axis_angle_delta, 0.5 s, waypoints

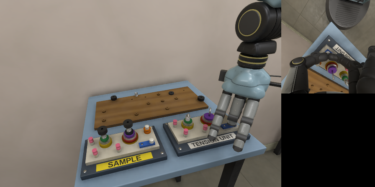R 382 -247 51, 0 5 -100, -11 99 5, 0, tips 0 -11 157, 30 122 159, 0 8 159, -30 120 161. Base. Camera 307 201 382, 64 -59 -50, -71 -70 -8

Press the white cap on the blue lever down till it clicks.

position: 0.0 0.0 -1.5; rotation: 0.77 0.64 0.03 0.1; thumb: 0.0 1.0 -0.5; index: 0.0 -1.4 1.1; middle: 0.0 -1.7 -1.0; ring: 0.0 -1.0 0.8
